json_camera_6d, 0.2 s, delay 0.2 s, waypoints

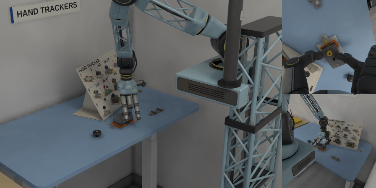R -72 86 2139, 0 93 37, 25 36 -90, 31, tips 0 -28 158, 30 125 157, 0 26 160, -30 124 158. Base. Camera 1791, 0 -93 -38
{"arm": {"position": [-0.072, 0.086, 2.139], "rotation": [0.969, -0.095, 0.227, 0.246, 0.359, -0.901], "gripper": 0.031, "thumb": [0.000, -0.028, 0.158], "index": [0.030, 0.125, 0.157], "middle": [0.000, 0.026, 0.160], "ring": [-0.030, 0.124, 0.158]}, "base": [0.000, 0.000, 0.000]}

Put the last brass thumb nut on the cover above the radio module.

{"arm": {"position": [-0.062, 0.047, 2.156], "rotation": [0.960, -0.020, 0.279, 0.258, 0.447, -0.856], "gripper": 0.031, "thumb": [0.000, -0.027, 0.158], "index": [0.030, 0.125, 0.157], "middle": [0.000, 0.027, 0.160], "ring": [-0.030, 0.124, 0.157]}, "base": [0.000, 0.000, -0.001]}
